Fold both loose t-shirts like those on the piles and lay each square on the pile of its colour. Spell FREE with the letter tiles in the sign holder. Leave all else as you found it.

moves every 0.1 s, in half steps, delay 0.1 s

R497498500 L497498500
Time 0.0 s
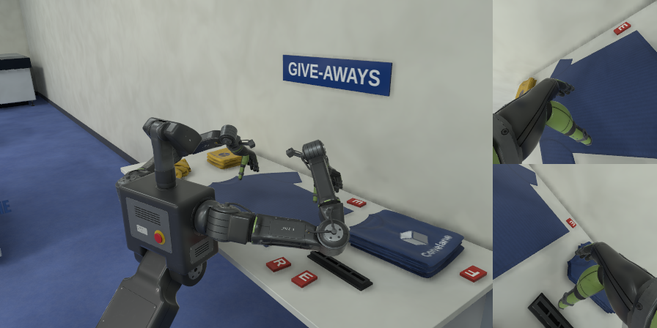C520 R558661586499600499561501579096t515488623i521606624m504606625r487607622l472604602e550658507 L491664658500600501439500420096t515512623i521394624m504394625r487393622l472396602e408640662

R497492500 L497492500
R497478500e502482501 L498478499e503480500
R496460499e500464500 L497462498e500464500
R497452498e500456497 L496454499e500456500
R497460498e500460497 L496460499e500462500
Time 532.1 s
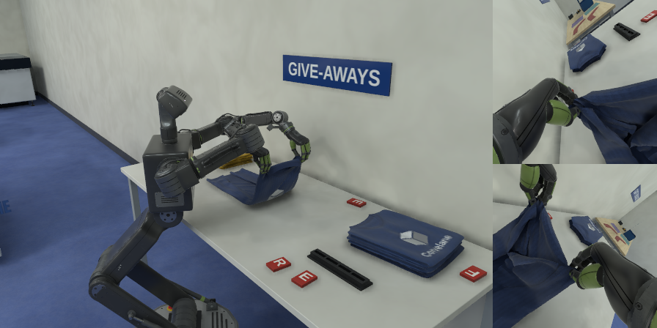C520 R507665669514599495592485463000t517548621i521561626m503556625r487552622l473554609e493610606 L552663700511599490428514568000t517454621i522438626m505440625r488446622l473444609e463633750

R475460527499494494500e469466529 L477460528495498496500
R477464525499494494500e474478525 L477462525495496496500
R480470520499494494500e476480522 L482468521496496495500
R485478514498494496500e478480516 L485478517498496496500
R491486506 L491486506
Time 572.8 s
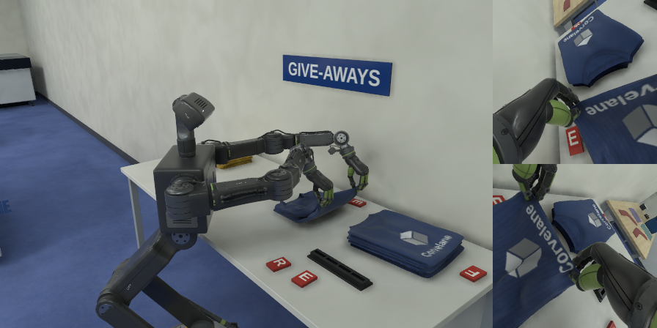C520 R564684620492600503591508460001t517544622i522561626m504559626r487554622l472555609e515636557 L606683654493600506426491567000t516456622i521441626m504442626r487450622l472448609e518637677

hold
hold
hold
hold
hold
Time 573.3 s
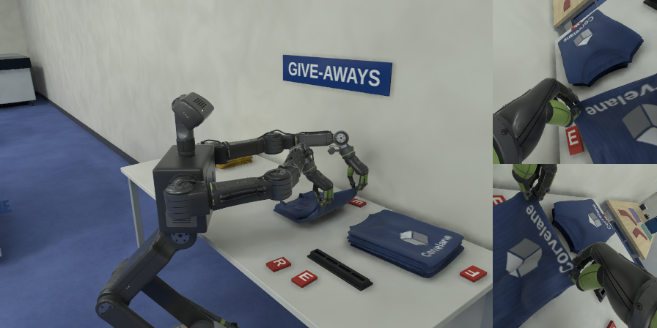C520 R564684621492600503591508460001t517544622i522561626m504559626r487554622l472555609e515636557 L606683654493600506426491567000t516456622i521441626m504442626r487450622l472448609e518637676

hold
hold
R504492498498500496500 L500492500498498496500
R507486500497498490500 L503486502493496492500
R510482503495498489500 L505482506493494490500
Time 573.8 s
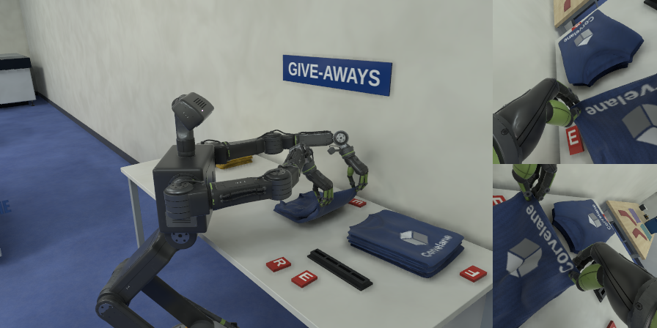C520 R564684621493600502591507460001t517544622i522561626m504559626r487554622l472555609e515636557 L606683654494600505426492567000t516456622i521441626m504442626r487450622l472448609e518637677

R512480504495498489500 L507480508493496490500
R513480502497498488500 L508478509493496490500
R513480502497500488500l500499500 L508480509492494491500
R512484501495500489500 L505482506493494492500
R506486502497498490500 L504486505494496491500t506463476
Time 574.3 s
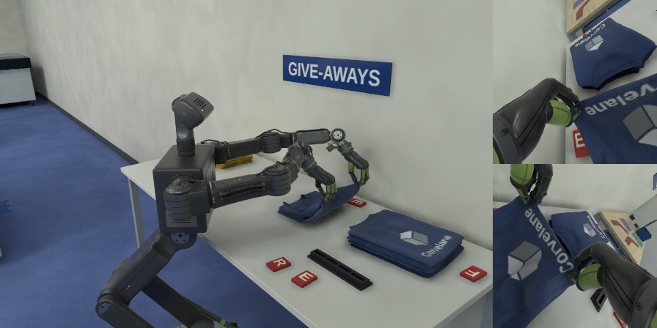C520 R568680622504600499592496462001t517544622i522561626m504560626r487554622l472555609e514633560 L609678657503600498423504563000t516456622i521440626m504442626r487450622l472448609e516637681

L499490502
R498494499500500497500 Lm501516492
L497496498
hold
Li498529486
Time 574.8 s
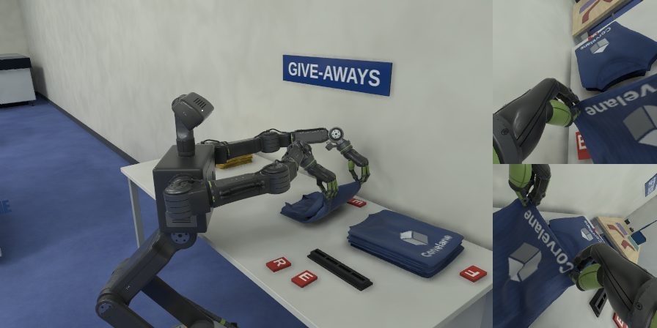C520 R570678622508600497592491462001t517545622i522561626m504560626r487554622l472554609e513632561 L610677657507600495422508562000t515456622i521440626m502442626r487450622l472448609e515638684

R497498498
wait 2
B501499500
B505495500
B512488500
B519480500
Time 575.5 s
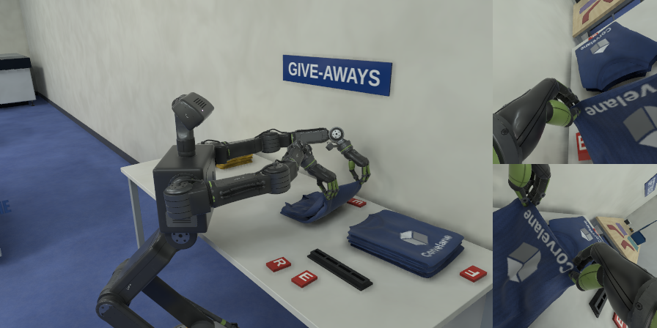C520 R570678622508600497592491462001t517545622i522561626m504560626r487554622l472554609e514633560 L611677657507600495422509562000t515456622i521440626m502442626r487450622l472448609e516638683

L503500490500500500500 B525473500
B531466500
B537461500
B541457500
L497496500 B543454500
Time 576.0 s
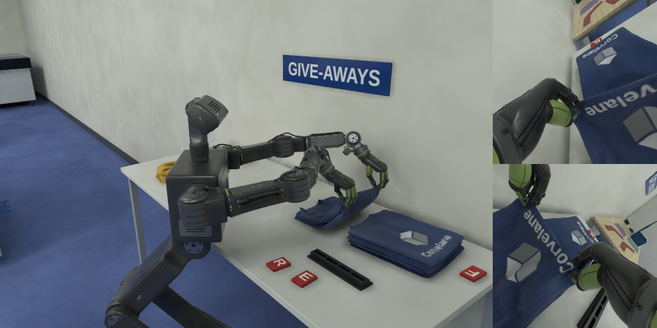C520 R586678603508600497592491462001t517545622i522561626m504560626r487554622l472554609e528633543 L626677637507600495422509562000t515456622i521440626m502442626r487450622l472448609e530638666

B545452500
B547450500
B547450500
B546451500
B543454500
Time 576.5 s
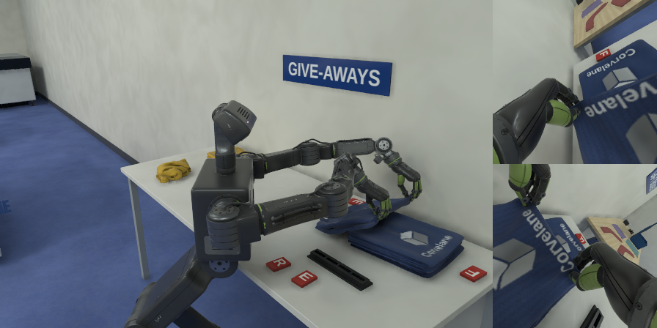C520 R609678575508600497592492462001t517545622i522561626m504560626r487554622l472554609e550633516 L649677610507600495422509562000t515456622i521440626m502442626r487450622l472448609e552638639

B540457500
B536462500
B531467500
B525473500
B519480500
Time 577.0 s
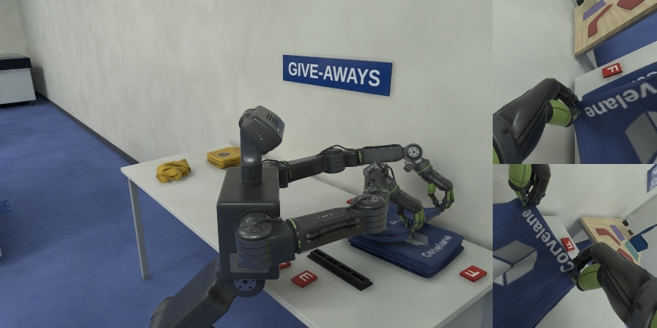C520 R627678553508600497592492462001t517545622i522561626m504560626r487554622l472554609e570632493 L668677588507600495422509562000t515456622i521440626m502442626r487450622l472448609e571638616

B512487500
B505494500
hold
hold
hold
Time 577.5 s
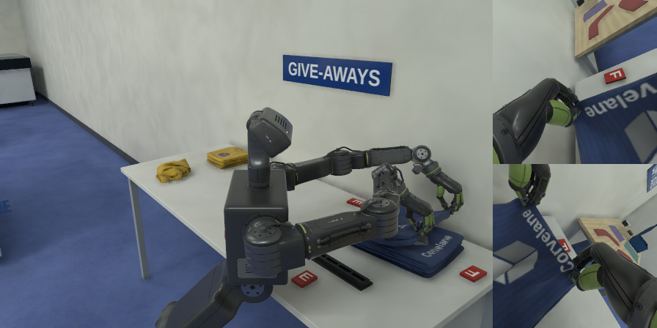C520 R631678548508600497592491462001t517545622i522561626m504560626r487554622l472554609e575632486 L671677583507600495422509562000t515456622i521440626m502442626r487450622l472448609e576638610

hold
hold
hold
hold
hold
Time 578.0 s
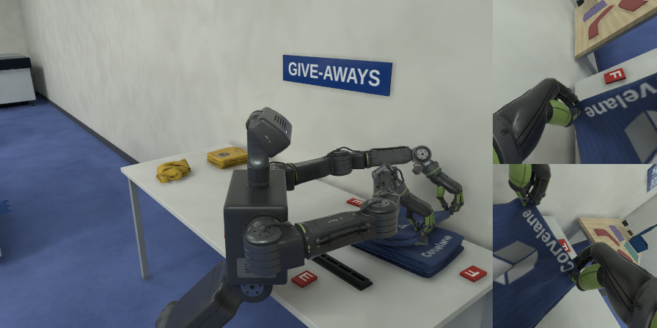C520 R631678548508600497592492462001t517545622i522561626m504560626r487554622l472554609e575633486 L672677583507600495422509562000t515456622i521440626m502442626r487450622l472448609e577638609

R501502496500500497500 L499502494498498499500
R504508491498500496500 L503508492498498496500
R507514490498500493500 L507512490496498495500
R507514490498500493500 L509512492496498495500
R508516489498500493500 L508516489496498495500
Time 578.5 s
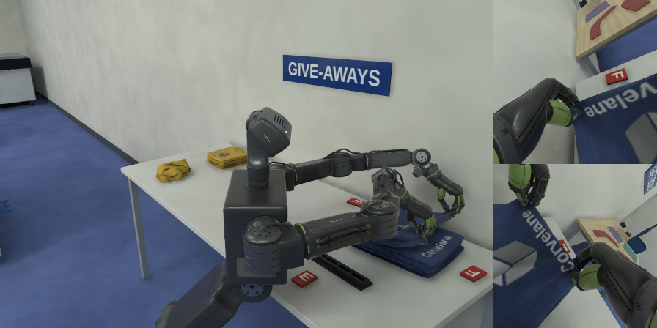C520 R633681547512599495592488463001t517545622i522561626m504560626r487554622l472554609e575634486 L673679582509599493421512560000t515456622i521440626m502442626r487450622l472448609e577639609

R508516489 L507516490496496495500
R508516489499500494500 L507516490496496495500
R508516489498500493500 L507516490496498495500
R508518489496500495500 L508518489496498495500
R508520489498500496500 L508518489496498495500
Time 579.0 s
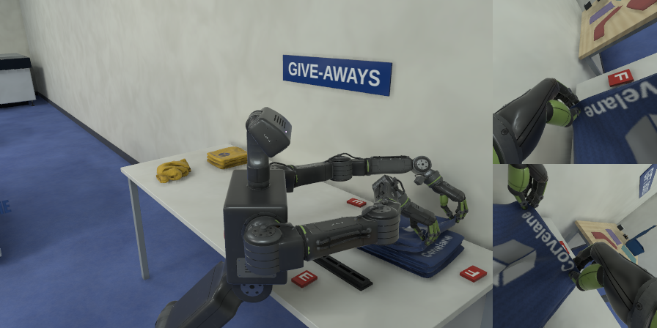C520 R636686544516598493591482463001t517545621i522561626m504560626r487554622l472554609e576637484 L676685580514598490420517558000t515456622i521440626m502442626r487450622l472448609e577643608

R507520490499500494500e500526500 L507520488498498496500e503510490
R508520489499500494500e500530500 L505518489498498496500e507514488
R505520489498500496500e500528500 L505516489498498496500e506516485
R507516490499500494500e498524499 L505516489496498495500
R504516491499500494500e500522503 L504516491
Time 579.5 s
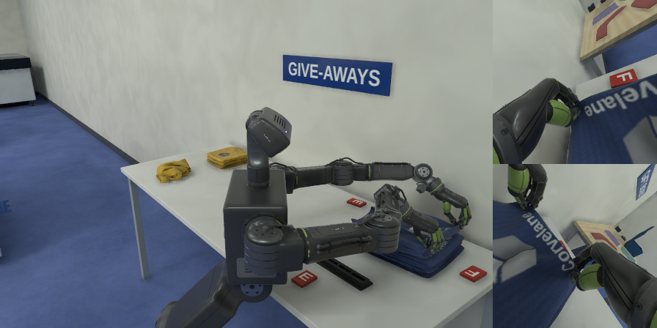C520 R639692542520598492590478463001t517545621i522561626m504560626r487554622l472554609e576642483 L679690577518598488420522556000t515456622i521440626m502442626r487450622l472448609e578647605

R503510492498500496500e497520500 L502508494498500496500
Re498512503 L498504496
hold
R498500496
hold
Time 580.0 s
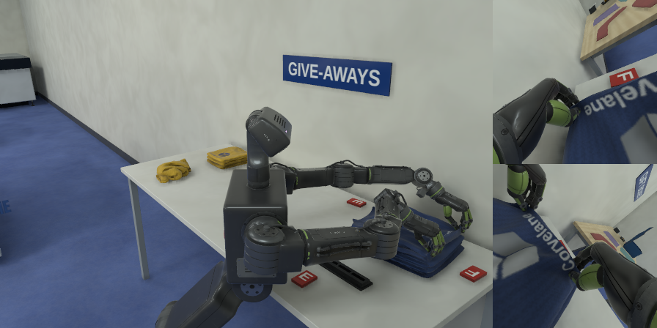C520 R640694541522597491590476464001t517545621i522561626m504560626r487554622l472554609e576646483 L680693576519597486421524556000t515456622i521440626m502442626r487450622l472448609e578649604

hold
hold
hold
L496496495
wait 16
R500500497 L497502498
R500506497 L500506497
R501510496 L501508496
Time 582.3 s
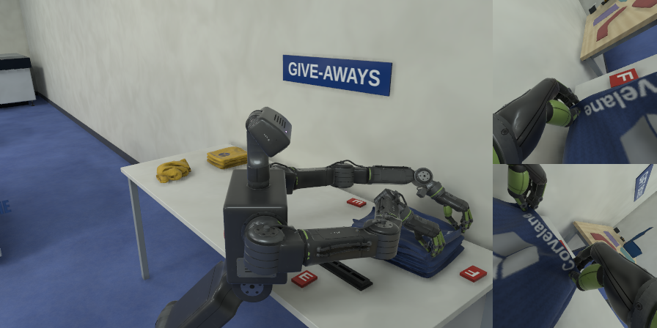C520 R640694541522597491590476464001t517545621i522561626m504560626r487554622l472554609e576646483 L680693576520597486421524556000t515456622i521440626m502442626r487450622l472448609e578649604

R502510497 L502510494
R502508497 L499510494
R501508496 L499508494
L500508497
hold
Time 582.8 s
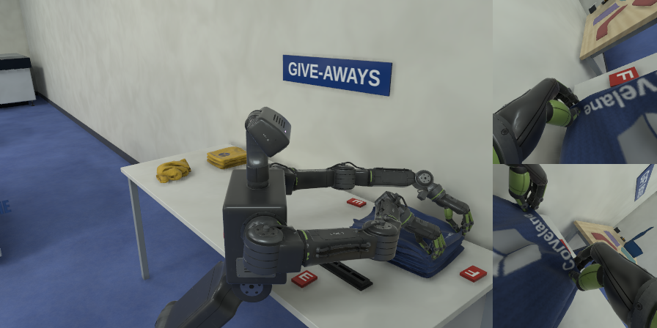C520 R640696541522597491590476464001t517545621i522561626m504560626r487554622l472554609e576648483 L681695575520597486421524556000t515456622i521440626m502441627r487450622l472448609e579650601

hold
hold
Rt504532481i498474489m500486494l500501500 Lt506466480i499527488m503515492l500499500
R502504497t501516492i498483494m500491496r500502499l500503500 L501504496t503482491i499517493m502509495r500496500l500496500
R504504495t499497501i500493498m500497498r500505499l500506500 Lt501502501i500505498m501502498r500492500l500493500
R504504495t498487503i501499499m501502499r500508500l500507500 L502504494t500512502i501499499m500498498r500489500l500492500
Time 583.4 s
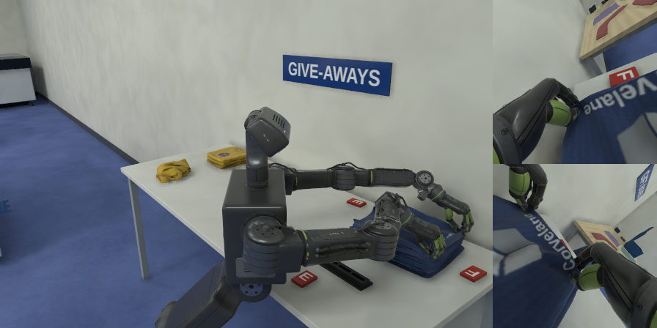C520 R641696541522597491590476464001t517545622i520562626m503560626r487554622l472555609e576648483 L681695575520597486421524556001t515456622i520440626m504441627r487449622l472447609e580650600

R505504494t498487503l500506500 L502506494t501513502i501498499l500493500
Rt498485502i500503499m500505500r500506500l500506500 L501506496t501514502i501496499m501497499r500494500l500493500
R502506494t498485502m500503500 L500504497500500500500t501514502i500497500m500497500
R501506496t498483502i500505500m500504500r500504500l500505500 L500506497t501516502i500496500m500496500r500495500l500494500
R501506496t497483502i500503500 L498506496t501516502
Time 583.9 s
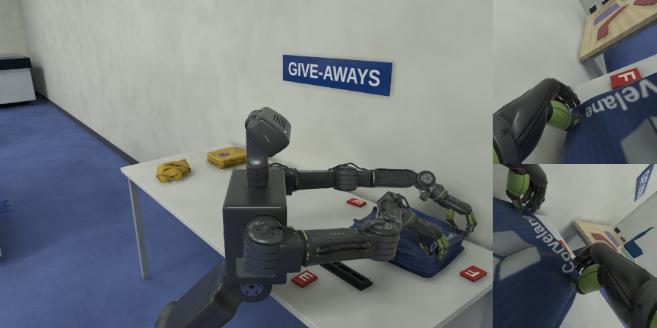C520 R642696540523597491590476464013t516535623i521563625m504564625r487564622l472565609e576647483 L682695574520597486421524556014t515465623i521437625m504437625r487437622l472435609e581650598

R500508497t497481502i500504500m500504500r500504500l500504500 L498506496t501518502i500496500m500496500r500495500l501495500
R500508497t497481502 Lt501517502r500497500
R498508499500500500500t497479501i500504500m500504500r500504500l500504500 L498506499t501519502i500496500m500496500r500496500l500496500
R497504498t497479501 L497504500t502518502r500498500
R497500498t497478501i500503500m500504500r500504500l501504500 L497500498t501520501i500496500m500496500r500497500l500497500
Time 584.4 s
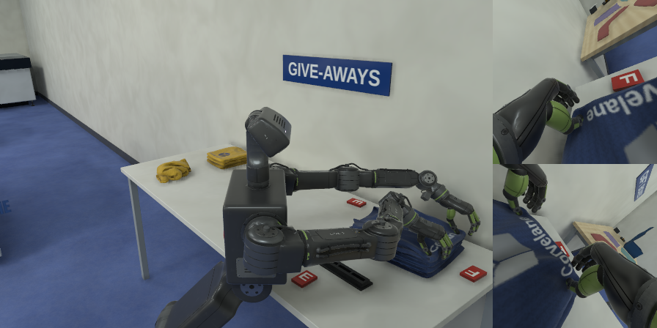C520 R643695539523597491590475463027t516527623i521569625m504569625r487569622l472571609e576647483 L684694573520597486421525556027t515474623i521432625m504432625r487430622l473428609e582649596

R496490499t497480501m500502500 L496492499
R496482499t497482501i500503500m500503500r500504500l500504500 L496482499t501517500i500496500m500496500r500496500l500496500
R496474499 L496474502t501511500l500497500
R497468498t500494500i500503500m500503500r500503500l500503500 L496468499i500497500m500497500r500497500l500497500
R497464498t501503500 L494462498t500496500
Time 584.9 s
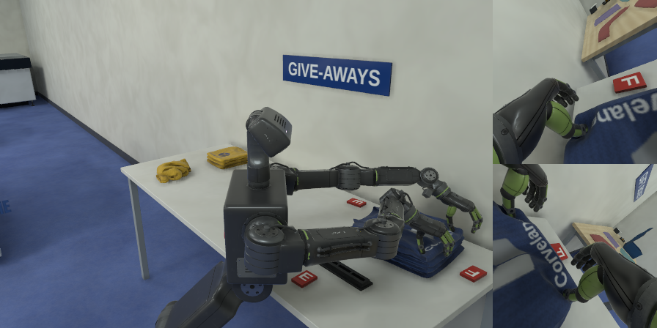C520 R644692539522597491590476463054t513505624i521573625m504574625r487575622l472577609e576645483 L684691573520597486421524556053t516494624i521426625m504426625r487425622l472423609e582647596

R494458498t502503500i500499500m500499500r501497500l500497500 L491456498t499495500i500501500m500501500r500503500l500503500
R490452500t503520499i500490499m500494499r501493500l500493500 L489452502t500483499i499508499m500504499r500506500l500506500
R488450503t501506500i500503500m500503500r500503500l500503500e502470504 L488448503t499493500i500501500m500501500r500500499l500500499
R488450503t501503500i500502500m500502500r500505500l500505500 L488450503i500494500m500495500r500494500l500494500
R489452502t500498500i500509500m500507500r500507500l500507500 L488450503t499503501i500491501m500493501r500492500l500492500
